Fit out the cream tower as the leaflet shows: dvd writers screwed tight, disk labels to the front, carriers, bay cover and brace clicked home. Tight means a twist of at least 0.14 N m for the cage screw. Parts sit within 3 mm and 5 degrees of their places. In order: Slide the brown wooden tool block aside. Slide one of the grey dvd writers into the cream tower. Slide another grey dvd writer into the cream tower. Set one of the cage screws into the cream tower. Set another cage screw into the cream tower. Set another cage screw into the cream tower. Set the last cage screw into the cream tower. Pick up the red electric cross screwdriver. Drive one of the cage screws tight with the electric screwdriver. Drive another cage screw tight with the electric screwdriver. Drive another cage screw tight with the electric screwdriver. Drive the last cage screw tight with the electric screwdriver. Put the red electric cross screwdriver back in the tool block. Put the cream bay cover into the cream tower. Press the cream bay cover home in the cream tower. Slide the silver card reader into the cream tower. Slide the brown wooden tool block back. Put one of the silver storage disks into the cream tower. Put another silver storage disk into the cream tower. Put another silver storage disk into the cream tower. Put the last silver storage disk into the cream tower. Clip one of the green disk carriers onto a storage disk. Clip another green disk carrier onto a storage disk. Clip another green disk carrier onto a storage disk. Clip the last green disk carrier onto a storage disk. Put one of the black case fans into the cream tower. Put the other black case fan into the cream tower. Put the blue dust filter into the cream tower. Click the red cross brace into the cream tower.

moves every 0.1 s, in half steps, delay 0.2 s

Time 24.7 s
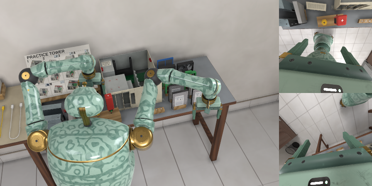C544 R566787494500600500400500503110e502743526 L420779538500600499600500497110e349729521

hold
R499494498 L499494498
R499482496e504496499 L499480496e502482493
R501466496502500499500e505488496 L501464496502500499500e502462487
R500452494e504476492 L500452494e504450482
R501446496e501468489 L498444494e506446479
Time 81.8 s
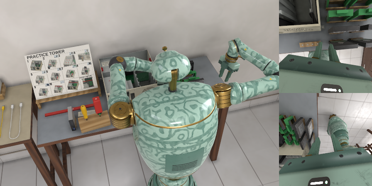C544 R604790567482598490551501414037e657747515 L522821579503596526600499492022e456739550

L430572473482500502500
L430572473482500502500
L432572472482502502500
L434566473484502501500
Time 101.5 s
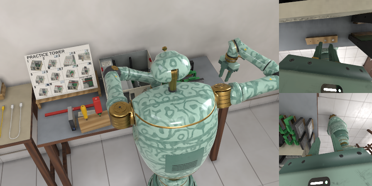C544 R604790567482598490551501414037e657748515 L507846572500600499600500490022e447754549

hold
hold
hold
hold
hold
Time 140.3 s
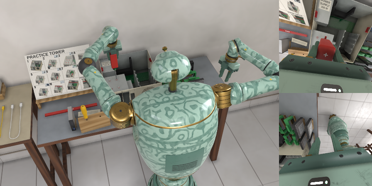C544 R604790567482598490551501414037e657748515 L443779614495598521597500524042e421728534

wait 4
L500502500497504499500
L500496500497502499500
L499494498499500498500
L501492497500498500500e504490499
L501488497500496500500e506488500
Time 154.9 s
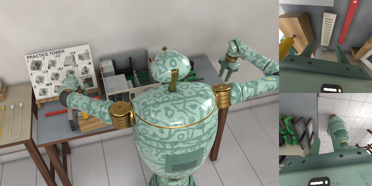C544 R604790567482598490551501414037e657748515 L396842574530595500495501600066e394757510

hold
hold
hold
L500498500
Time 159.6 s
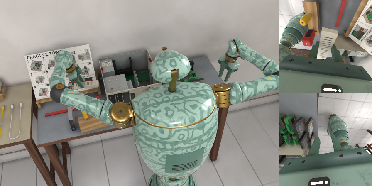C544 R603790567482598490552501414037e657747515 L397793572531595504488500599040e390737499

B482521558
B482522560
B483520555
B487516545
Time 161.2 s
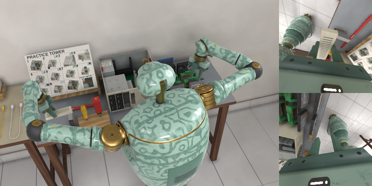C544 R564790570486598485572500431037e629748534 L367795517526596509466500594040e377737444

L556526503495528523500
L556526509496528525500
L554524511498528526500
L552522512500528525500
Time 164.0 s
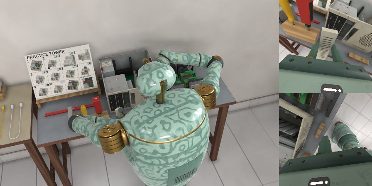C544 R517801569505600505581500441000e589761567 L454828538464549579591499542040e403782490

R399520500513492494500e386476513 L534536577519524506500e528504522
R398522498515492493500e385476502 L516538594514518504500e522504516
R398522498515492493500e384478494 L497538600507510502500e516506510
R401520499515492493500e387478483 L486534597503506501500e515508506
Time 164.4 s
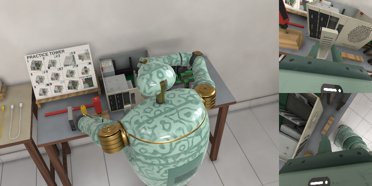C544 R495805569511598516584500446000e564756573 L464835552477534591597499525040e410787493

R401522499515492493500e388482474 L480528580e514500510
R403520501513492494500 L482528559
R418520502511494494500 L484530535
R438516504508496497500e437490470 L489530516
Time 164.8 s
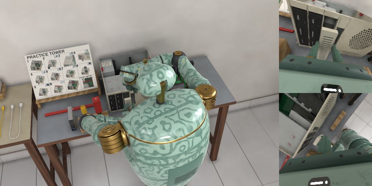C544 R473810568516595528587500451000e538751569 L463839570480529594598499521041e414788496

R466508505e467488484 L492528503
R489502504501498502500
hold
hold
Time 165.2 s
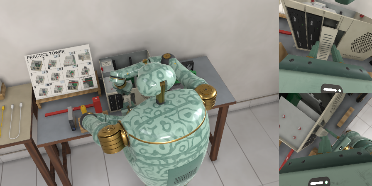C544 R463812568518593533588500453000e523749563 L462839574480527594598499521040e416787497

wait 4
R499500503
R497500503
hold
hold
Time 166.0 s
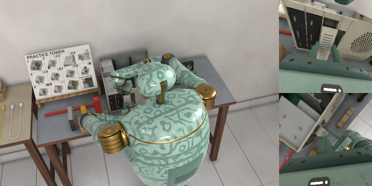C544 R463812569517593533588500453000e524749563 L462839574480527594598499521040e415788497

hold
R500522506 L491528505500500500500
R501542508 L489530512509500503500
R501550510 L489530516508500504500e515528489
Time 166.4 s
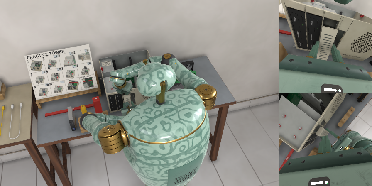C544 R462812569517593533588501453000e523749563 L462839574480526594598499521040e415788497

R501548510 L488528515501500502500e509522489
R499542511 L489526512496500501500
R498532513 L489524510
R496522514 L489524512
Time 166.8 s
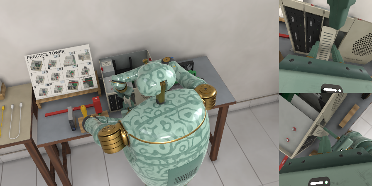C544 R463823571517593533588500453000e523755563 L461841578480517596598499521041e418792495

R496518514 L489524516
R495516516500500500500 L487524517
R496516518
R497516518e495498497
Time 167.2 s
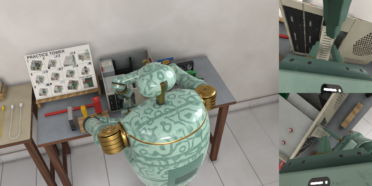C544 R462827572517593533588500453000e523759562 L461841578480516597598499520040e419792496

R497514516e495494497
R496510512e496496499
hold
hold
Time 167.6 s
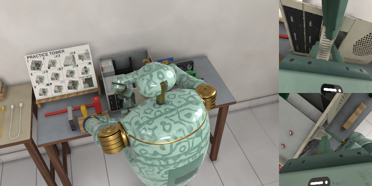C544 R462829575517593533588500453000e522759562 L461841578480516597598499520040e419792495

R500502506
hold
hold
R498504507
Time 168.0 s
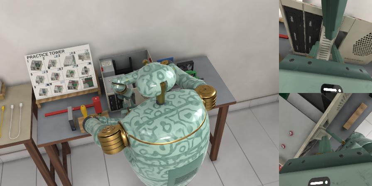C544 R462830575517593534588501453000e522759562 L461841578481516597598499520040e418792496

R499506509
hold
hold
hold
R504488486
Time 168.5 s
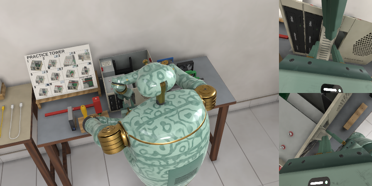C544 R462830576517593533588500453000e522759562 L461841578481516597598499520040e418792496

R506468468
R506446473
R504430486 L488524515
R501436497 L490524508
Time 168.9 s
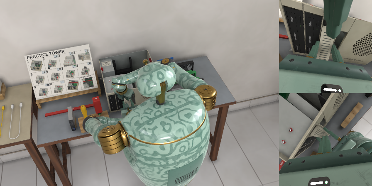C544 R463825571517593534589501454000e522757562 L461841578480516597598499520040e418792496

R499452504 L491522499
R499474504 L494522489
L497522480
L499522473e497504492
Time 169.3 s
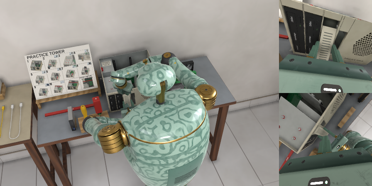C544 R463813570517593533588501453000e524747563 L461841578480516597598499520040e418793495

L499522471e496502493
L497522480
hold
hold
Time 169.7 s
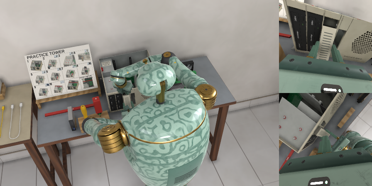C544 R463812570517593533588500453000e524746563 L461841574480516597598499521040e417793494

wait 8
R499498498
R501498496
hold
L496522493
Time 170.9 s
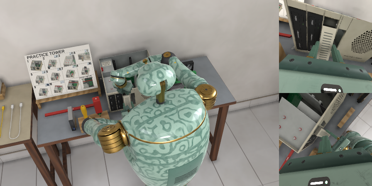C544 R463812570517593533588500453000e524746563 L461841574480516597598499521040e417793494

hold
hold
R499524503 L495516497507498502500
R498546507 L494510502521500506500
R497556509 L494504506528500510500e523540482
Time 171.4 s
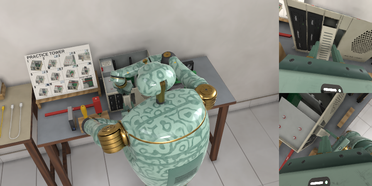C544 R463812569517593533588501453000e524746563 L461841574480515597598499521040e417793494

R497552511 L493498511533500510500e528544478
R497542511 L491496511532500508500e532538481
R498530513 L492494509526500508500
R497522511 L493494511515500506500
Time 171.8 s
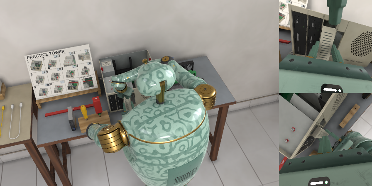C544 R463824571517593533588500453000e523754563 L461840576479491597598499521040e422801490

R496518514 L490498520
R497518518 L486498528
R497516516 L484496528
R497512509
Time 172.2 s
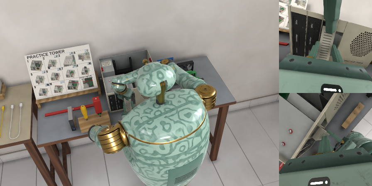C544 R462828573517593533588500453000e522757562 L461840576481487597598500519040e424803489

L484494528
R500504506
hold
hold
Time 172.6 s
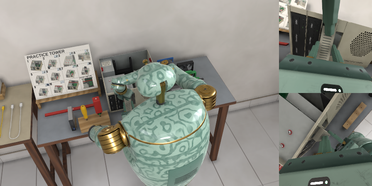C544 R462830574517593533588500453000e522759561 L461840576481488597598500519040e424803489

hold
R503486491 L486496521509496503500
R506466475 L487496513504496501500
R506444479 L489496506500496500500
R503428491 L492494496494496500500
R501420496 L496490489489496499500
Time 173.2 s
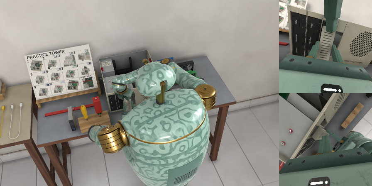C544 R462826572517593533588501453000e523756562 L461840576481487597598500519040e424803489

R500420494 L502488480487498498500
R501432496 L503484478487500498500
R501448497 L503482478489500497500
R501470497 L504482480489500497500e478486497
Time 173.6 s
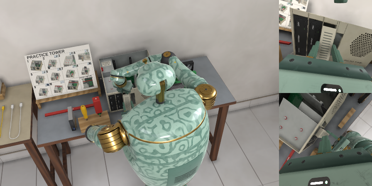C544 R463810570517593533588501453000e524745563 L461838574479495598598500521040e420802488

L504484482489500497500
L503490489
hold
L500498500500500500500
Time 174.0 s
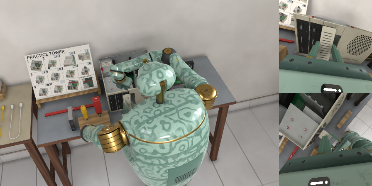C544 R463802570517593533588500453000e524740563 L462834569480504598598500520040e415799486

hold
hold
hold
hold
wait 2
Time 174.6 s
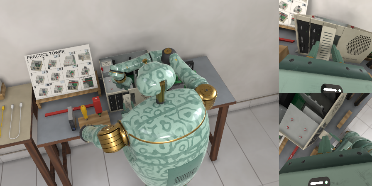C544 R463803570517593533588500453000e524740563 L462834569480505598598500520040e414799486

hold
hold
hold
R502498499
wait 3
R526494502 L506502468495500497500
R555486507 L514506441488500496500
R577480510 L514510441479498494500e484508476
R589478513 L510514454471498495500
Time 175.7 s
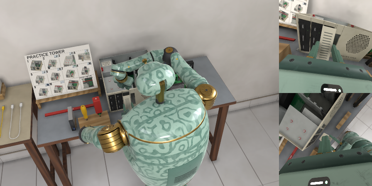C544 R467802570517593533588500453000e526739564 L462834564480508598598499520040e413800485

R594478515 L508516472464500493500
R595478515 L503516484463500491500
R595478515 L503514491463500491500e491484509
R591478514 L503514495463500491500e492480515
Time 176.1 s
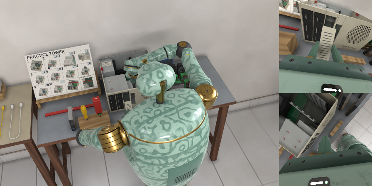C544 R485797573517593533588501453000e544735570 L464837556480531593598500521040e410801481

R573482511 L501514497463500491500e494482515
R553486508 L500514494464500493500e496482514
R528492503 L499512492464500493500e497482516
L502512493463498491500e499482517
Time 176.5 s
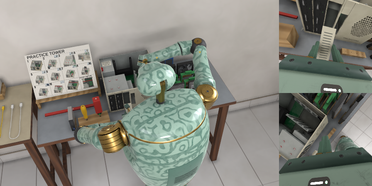C544 R503793576517593533588501453000e563732571 L465841555483556581598499521040e408797483

L501512496463498491500e502482518
L500512494463500491500e502480518
L501514496463500491500e503478522
L501516502463500491500
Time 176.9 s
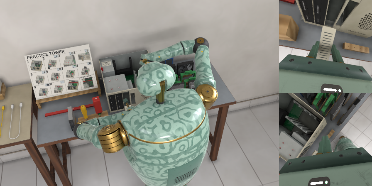C544 R505793576517593533588500453000e566732571 L465844553487577562598500521040e408793486

L497520522466500492500
L490528541470500491500
L489528548479500492500
L489522544487500494500
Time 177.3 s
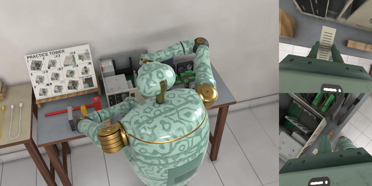C544 R505793576517593533588500453000e566732571 L464848556492591540598499521040e410789492

L494510525495500497500
hold
L498500501
hold
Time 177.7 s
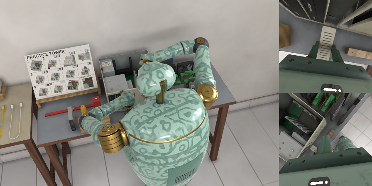C544 R505793576517593533588500453000e566732571 L463852564495595531598498522040e415788496

hold
hold
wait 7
L499514498
L501528497
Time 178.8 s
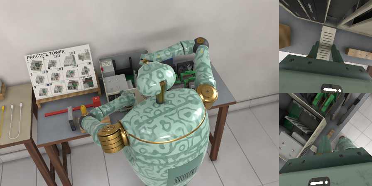C544 R505793576517593533588500453000e566732571 L463852564495595532598498522040e415788496

L502528499
L500520500
L502514499
L501510497
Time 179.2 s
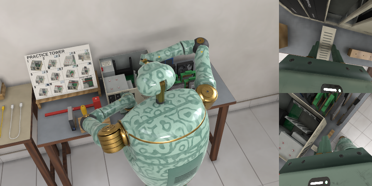C544 R505793576517593533588500453000e566732571 L463857564495595532598498522040e416790495

hold
hold
hold
L500500500500500500518
hold
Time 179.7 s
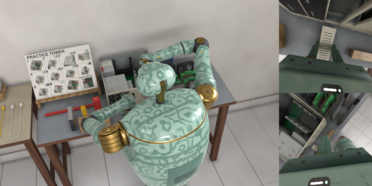C544 R505793576517593533588500453000e566732571 L463859564495595532598498522040e417791495

hold
hold
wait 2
L501496497499500498500
L502484493493500498500
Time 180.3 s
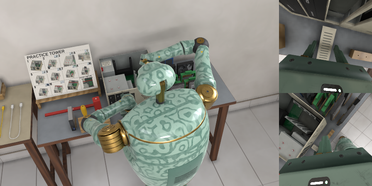C544 R505793576517593533588500453000e566732571 L463859564495595532598498522058e417791495

L501474489487500498500
L502480487480500496500
L503492484473500494500
L505498484468502494500
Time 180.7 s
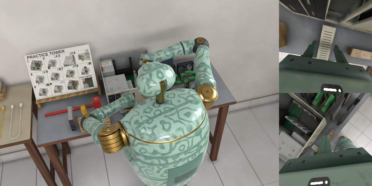C544 R505793576517593533588500453000e566732571 L463856563496596527598498522058e416789496

L503496484466502494500
L503494484466500494500
L505496484468500494500
L504496482468500494500
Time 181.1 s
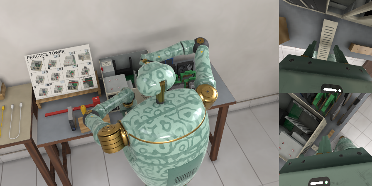C544 R505793576517593533588500453000e566732571 L464855560500600508598498521058e420787500

L503494484468500494500
L504492486470500493500
L504494488477500495500
L501496491487500498500
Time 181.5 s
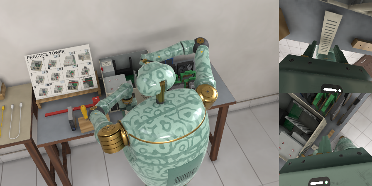C544 R505793576517593533588500453000e566732571 L464854556505598481598499521058e427784505

hold
hold
hold
hold
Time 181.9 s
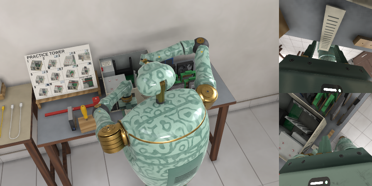C544 R505793576517593533588500453000e566732571 L465853554507595470598499521058e431784507

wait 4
L501520502
L499538504500500500460
L501528502500500500460
L501508502500500500460
